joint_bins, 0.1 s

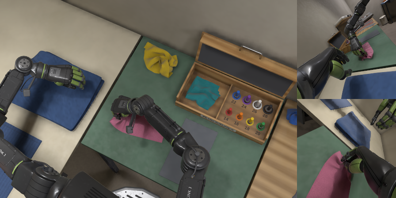R joints 71 -7 -94 60 95 -47 -36, 435 204 872, 1 0 -100, -10 100 0, 0, tips 18 51 120, 30 55 126, 4 51 125, -13 48 122, -28 50 109. L joints 21 74 -23 78 140 -75 -87, 433 396 993, 16 -44 -89, -31 83 -46, 27, tips 15 -26 124, 21 -68 125, 4 -68 125, -12 -68 122, -28 -69 109. Torso joints 472. Base. Camera 84 -174 2371, 29 19 -94, 45 -89 -4

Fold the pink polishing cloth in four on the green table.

128 127 128 128 128 128 129 0 126 113 134 130 137 131 127 136 130 127 135 129 127 133 129 128 128 128 128 128 128 128 71 128 128 128 128 128 128 128 128 128 128 128 128 128 128 128 128 128 128 128
